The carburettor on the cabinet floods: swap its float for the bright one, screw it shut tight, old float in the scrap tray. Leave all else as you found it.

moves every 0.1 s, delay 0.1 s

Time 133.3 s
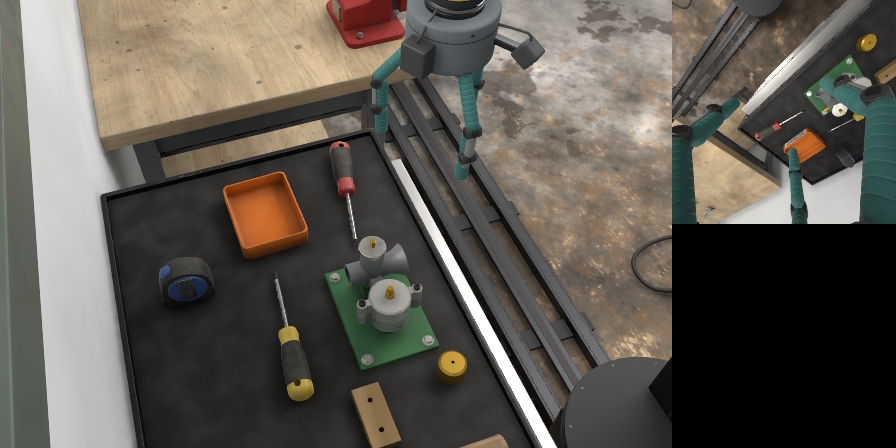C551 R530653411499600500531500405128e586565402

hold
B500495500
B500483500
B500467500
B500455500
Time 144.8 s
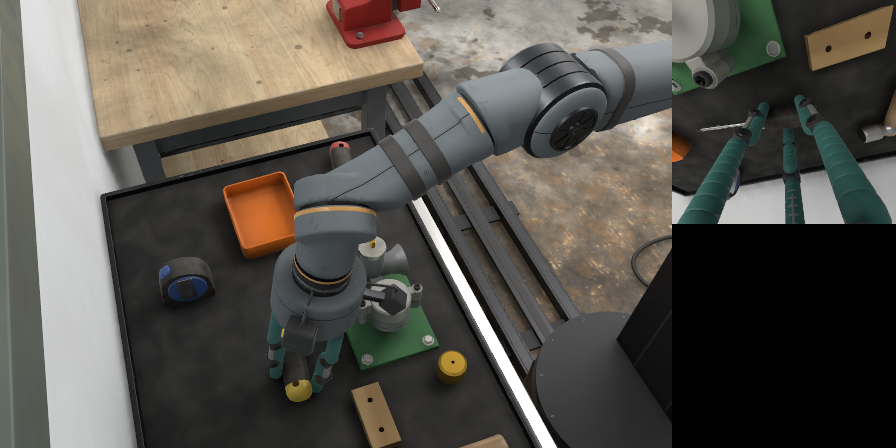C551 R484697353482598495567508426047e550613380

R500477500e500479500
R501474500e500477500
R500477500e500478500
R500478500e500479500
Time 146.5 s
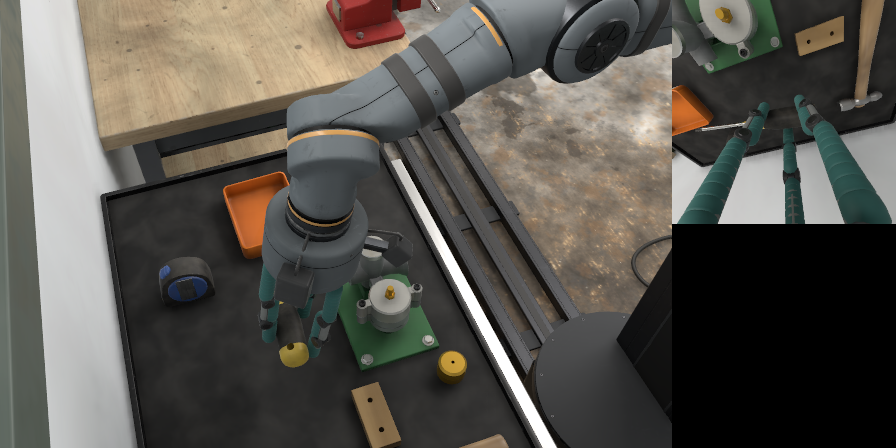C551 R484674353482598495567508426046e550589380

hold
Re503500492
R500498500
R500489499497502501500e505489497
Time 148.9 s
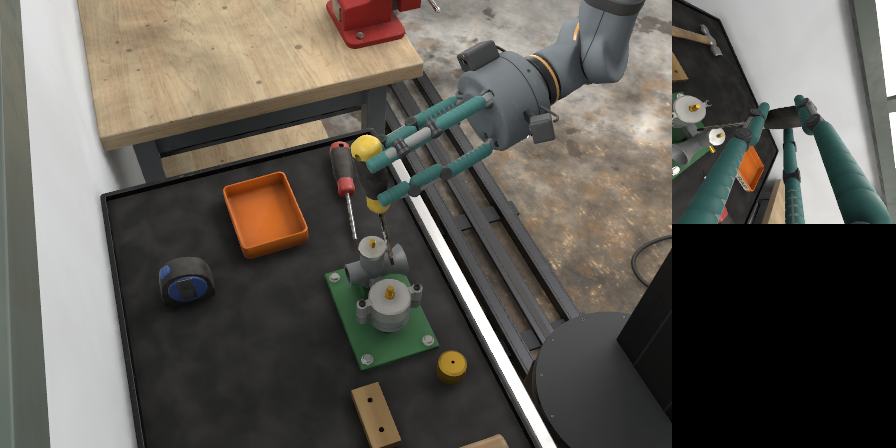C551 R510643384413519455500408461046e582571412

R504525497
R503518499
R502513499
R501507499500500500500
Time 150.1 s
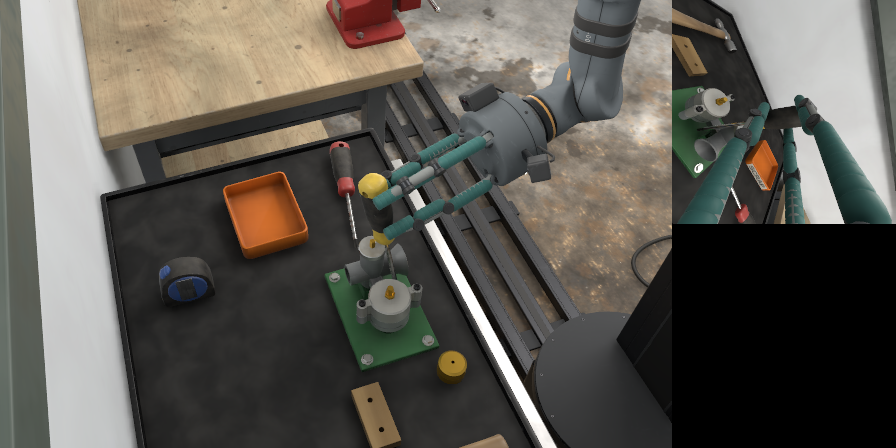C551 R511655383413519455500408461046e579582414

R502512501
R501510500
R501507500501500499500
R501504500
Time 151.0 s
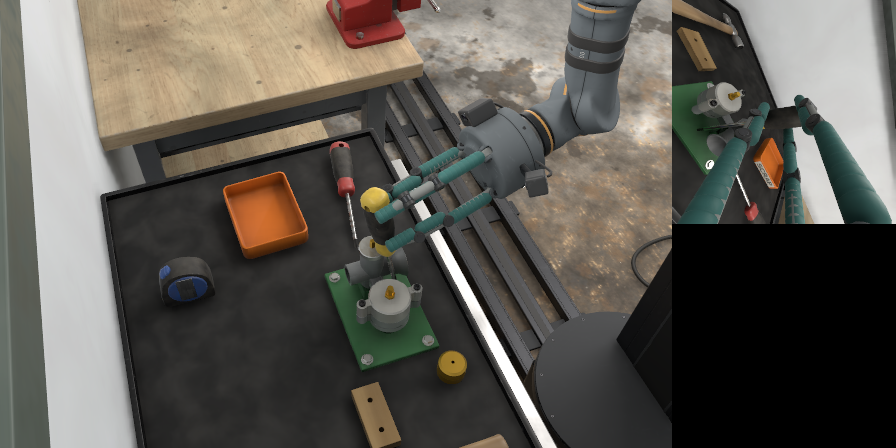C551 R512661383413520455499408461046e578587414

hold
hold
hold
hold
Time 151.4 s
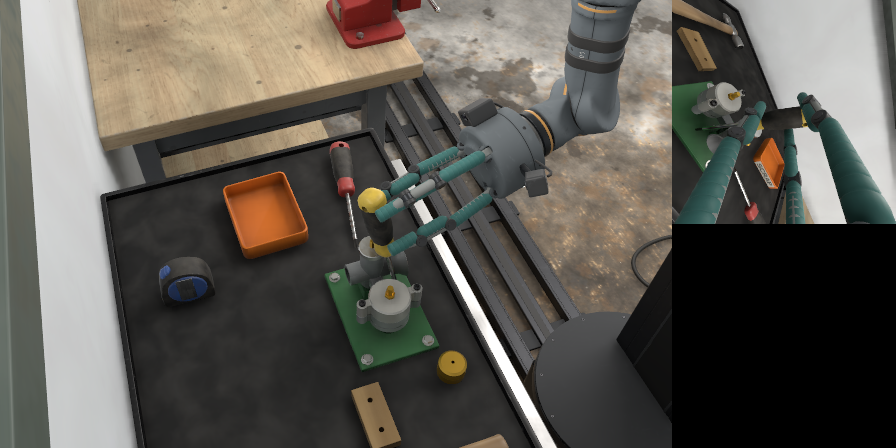C551 R512661383413520455499408461062e578587414

hold
hold
hold
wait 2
R501498501502499496500
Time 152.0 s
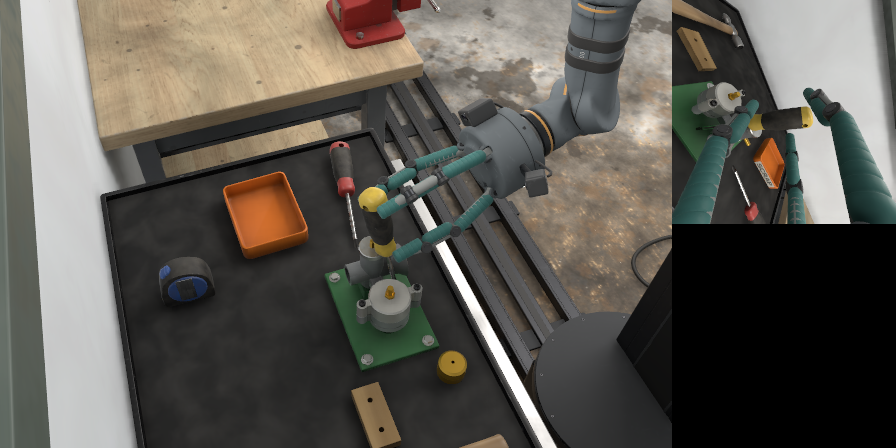C551 R512661383413520455499408461079e578587414

R502497501504498492500
R501495501506497487500
R501494501507496484500
R500494501509495481500
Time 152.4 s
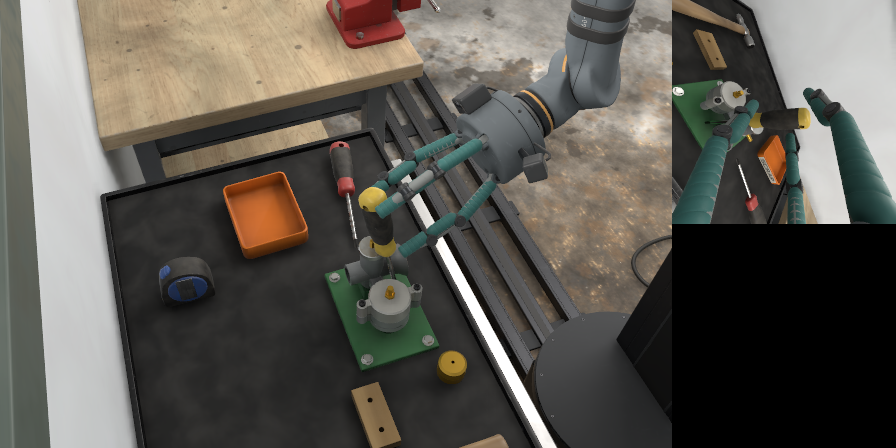C551 R513659383420538454485413453079e578572414

R500494500510494479500
R499495500511494478500
R497496501511494478500
R496498501510495480500
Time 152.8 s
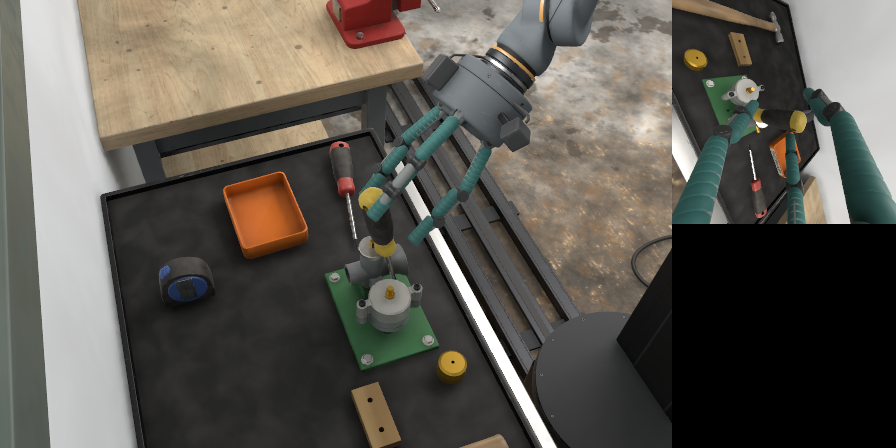C551 R512656383442568455464429439079e578552407

R496500501509496481500
R496501500509496482500
R495502499508496484500e484495499
R496502498507496484500e483502500
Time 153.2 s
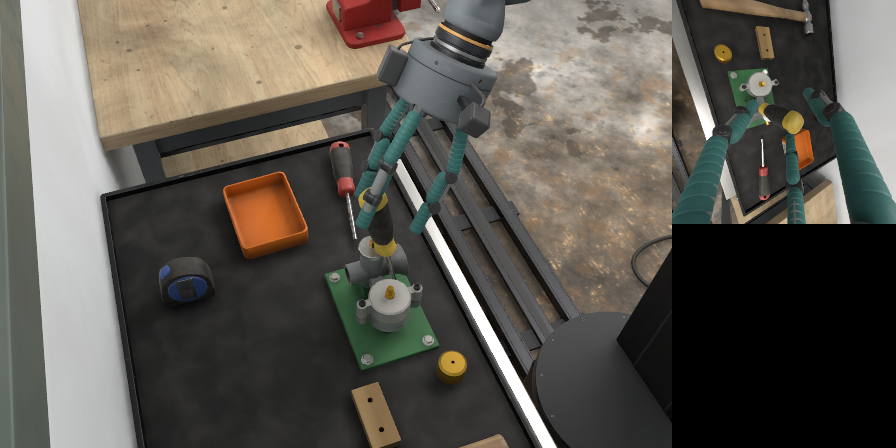C551 R510656383465586463452449428079e573547406

R498504497507496483500
R498505499509496482500
R498507501509495481500
R499509502510495481500
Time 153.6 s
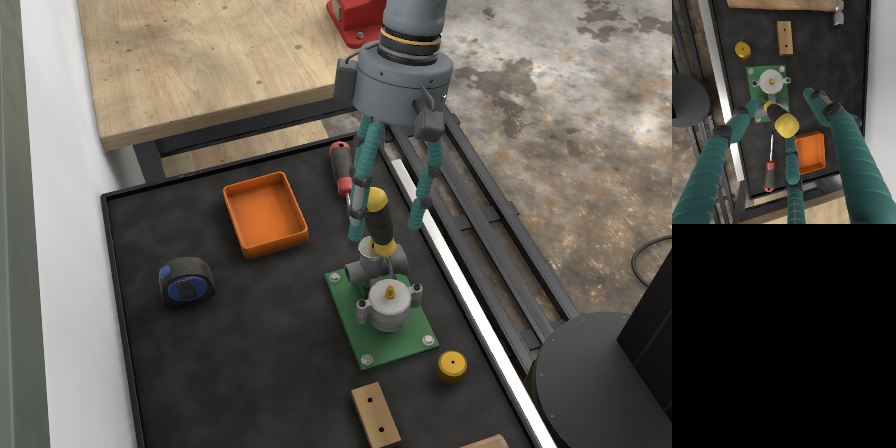C551 R508658383492596472446472420079e562553405

R500509503509496483500
R501508503508497486500
R502506503506497489500
R502504501504498492500
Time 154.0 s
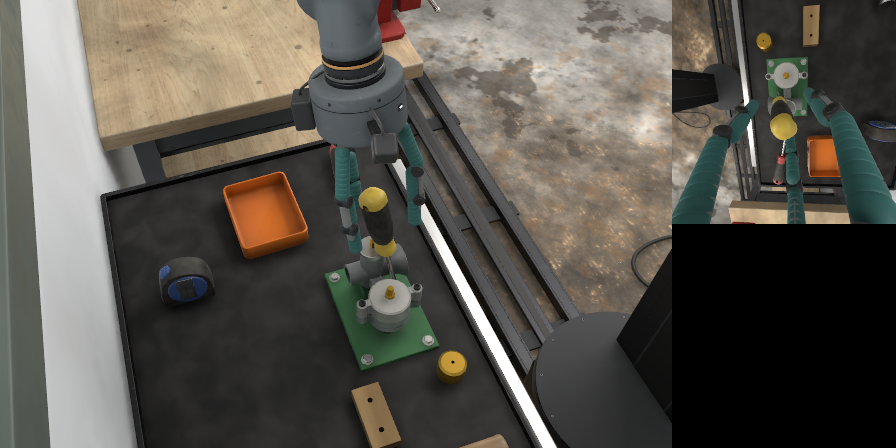C551 R509661384516597483447494416079e552567402

R501503500502499495500
R500501500
hold
hold
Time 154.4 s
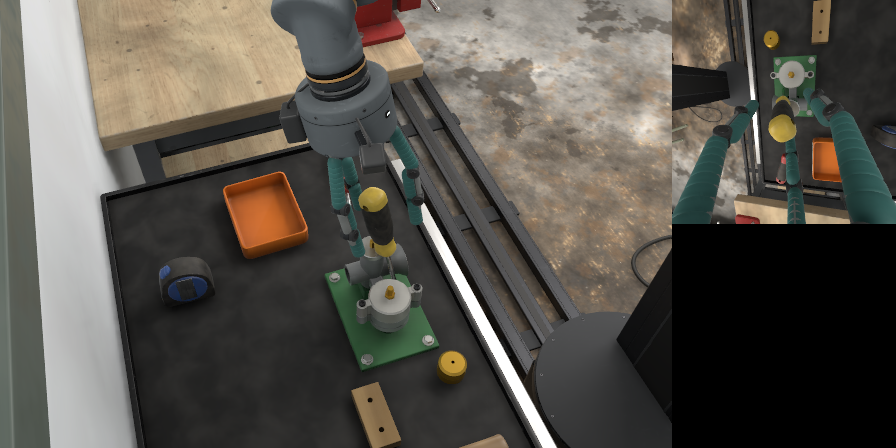C551 R509662384520597485447498415079e549571402

R500500500500500500460
R501501500500500500460
R501501500499500500460
R501500500499500500460
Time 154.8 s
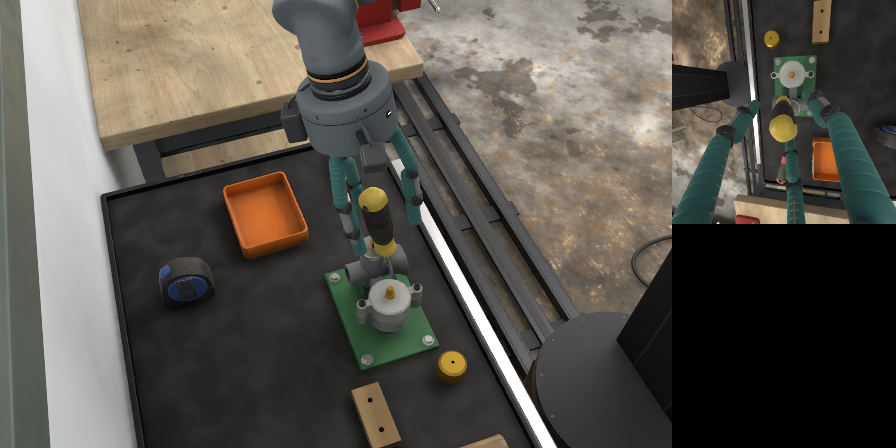C551 R509662384520597485447498415071e550571402

R501500500500500500460
R500500500500500500460
R500500499500500500460
R500500500500500500460
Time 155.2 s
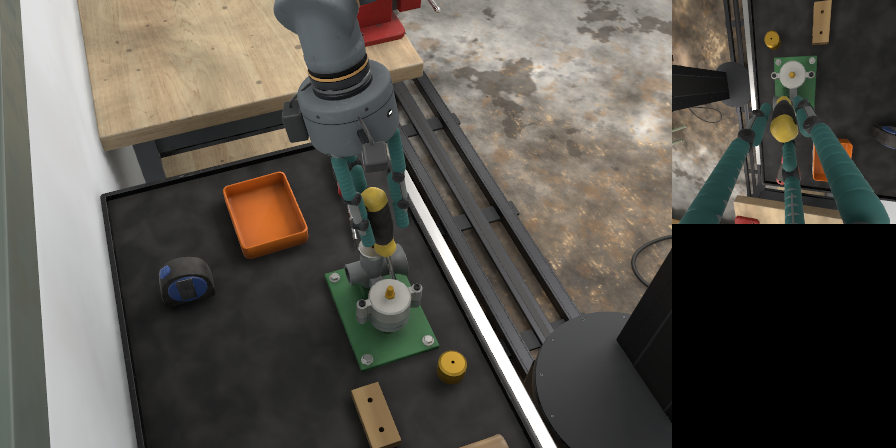C551 R510662384520597485447498415032e550571402

R500500500
hold
hold
R499493501500501500500
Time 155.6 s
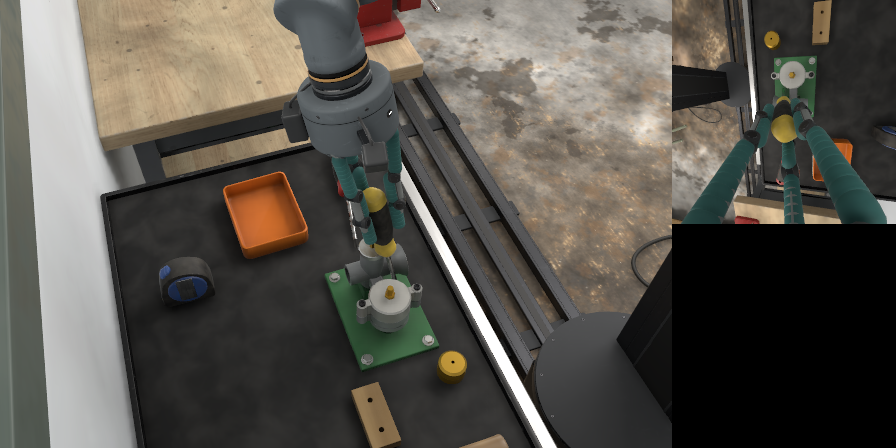C551 R510662384520597485447498415031e550571402

R497485501501505500500
R498478501505518499500
R500475500509531498500
R502474498511541498500
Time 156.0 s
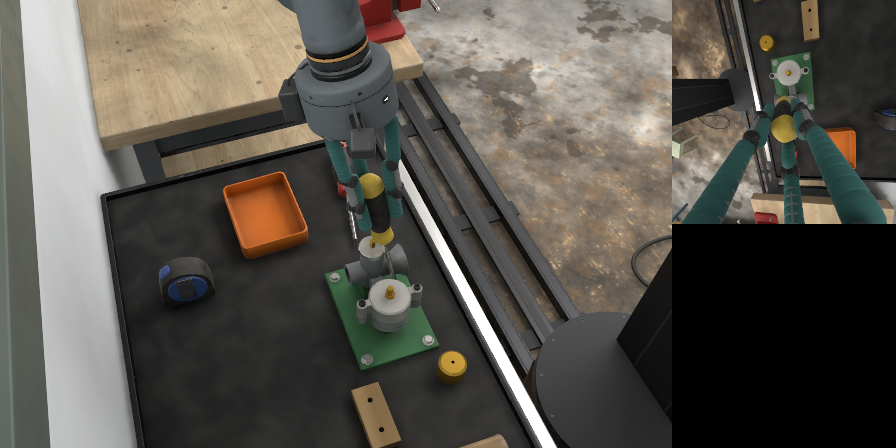C551 R509654385518597486427504432031e552566401

R503475497511546498500
R503476497511548499500
R503478498510548499500
R504479497509547500500
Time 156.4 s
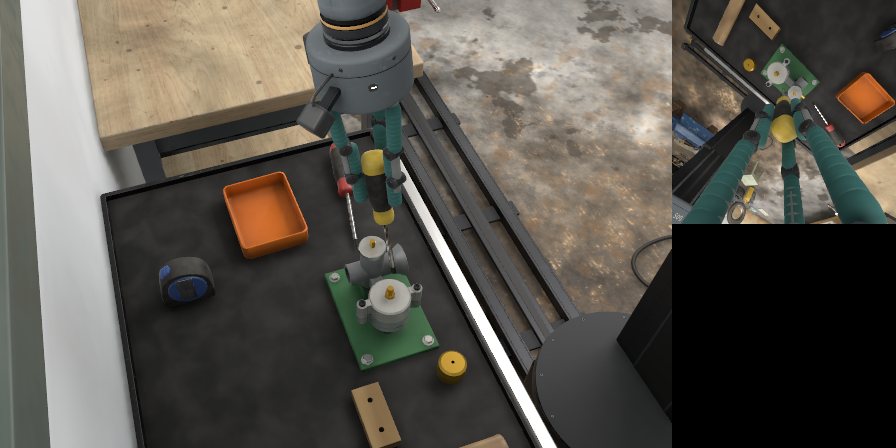C551 R510644383512599490401511488031e557560398

R505480496509548500500
R510482491508549501500
R514486486507548502500
R518492483506545502500
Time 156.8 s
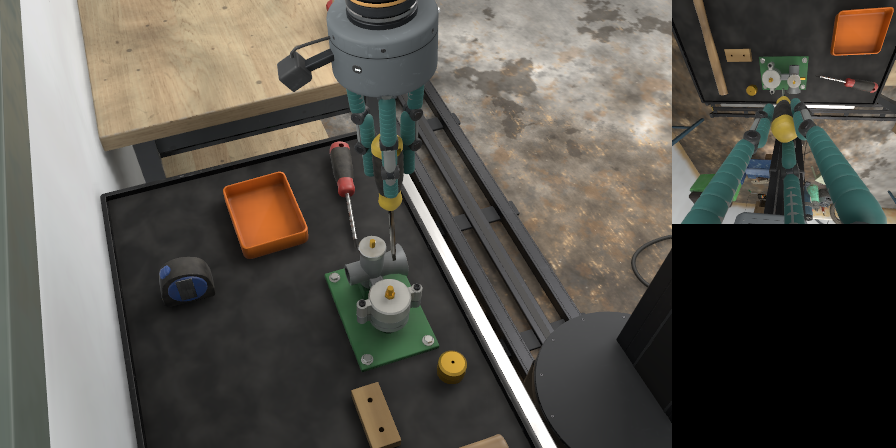C551 R513636381506600495419507558031e565554393

R520498482505542502500
R517504484504536502500
R513508488503528501500
R508509493502520501500
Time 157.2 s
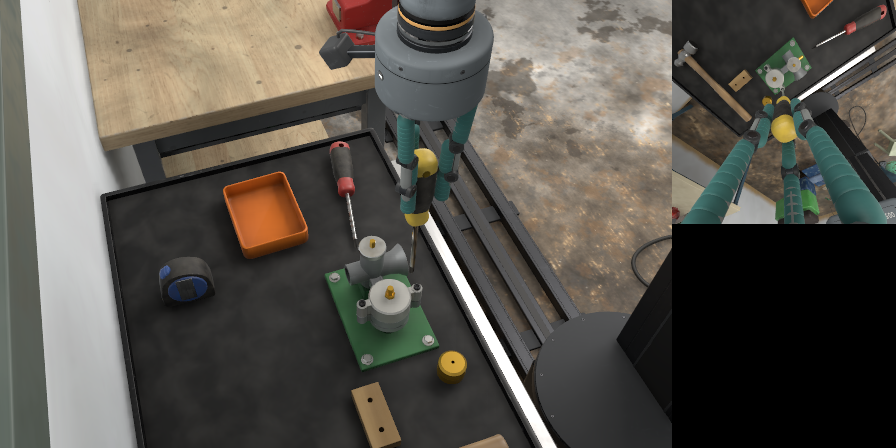C551 R521637373501600500469500595031e577549383

R504508496501513501500
R502505499500506500500
R501502500500502500500
hold
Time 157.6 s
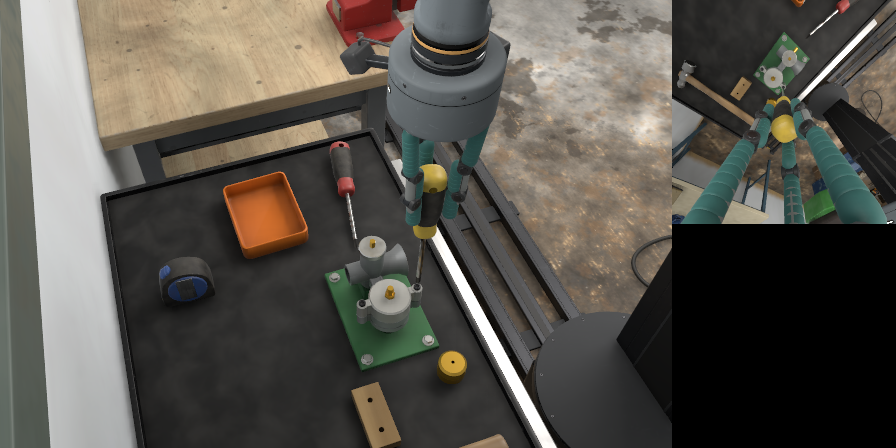C551 R522639372500600501481499598031e578550382

hold
R500501500500505500500
R500503499500509500500
R500504499500506500500
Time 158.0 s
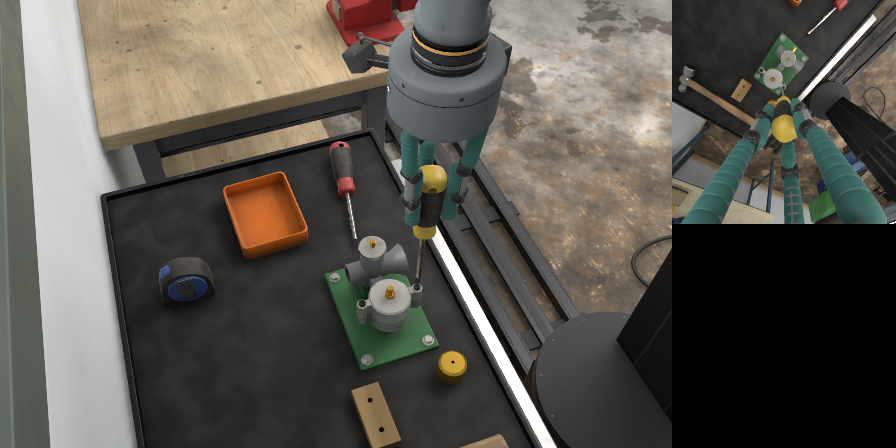C551 R522640371500600501488499599031e578550381

R500503500501502500500
R500503500
R500504500
hold
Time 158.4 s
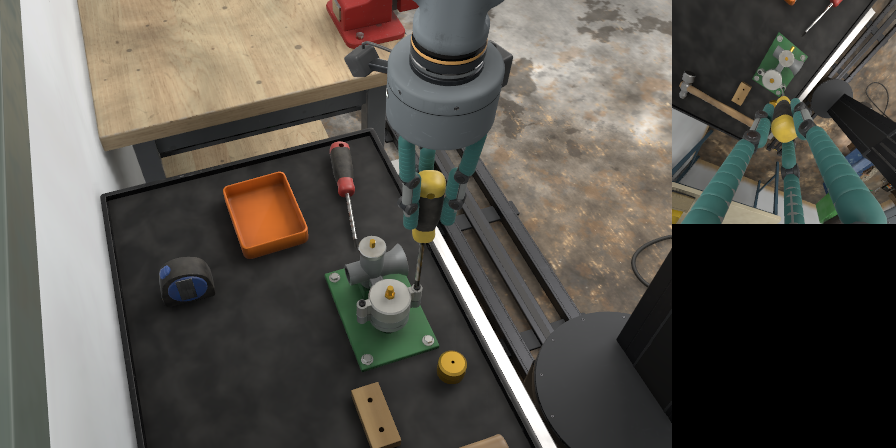C551 R522642371500600502490498599031e577551381

hold
R500502500500476500500
R500502500500451500500
R500502501500442500500
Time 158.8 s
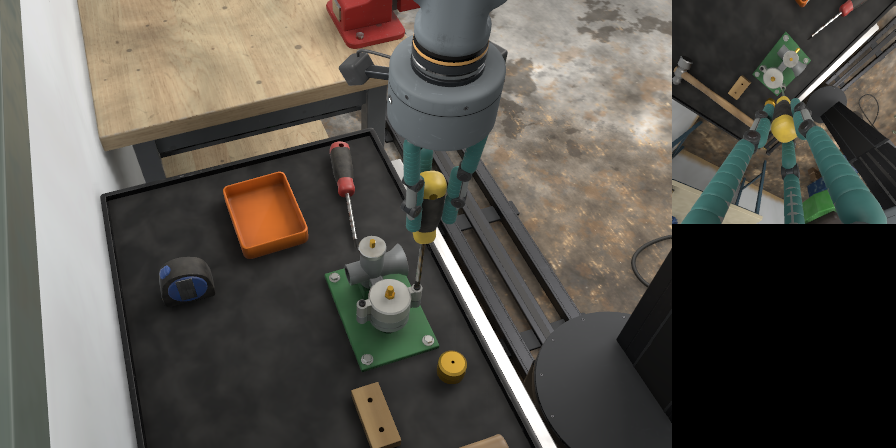C551 R522642371499600502456498590031e577550381

R500501501500441500500
R500501501500442500500
R500501500500442500500
R500501500500442500500
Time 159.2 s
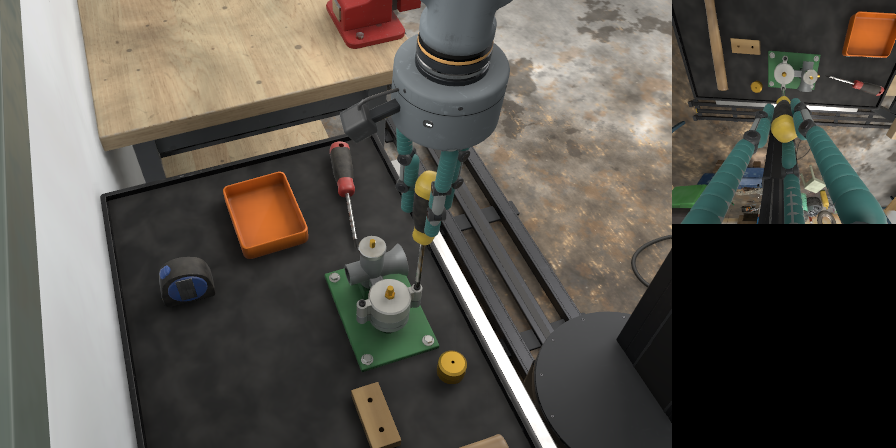C551 R522642372498600501406498533031e578548383

R499501500500442500500
R499501501500442500500
R499501501500443500500
R499501501500443500500
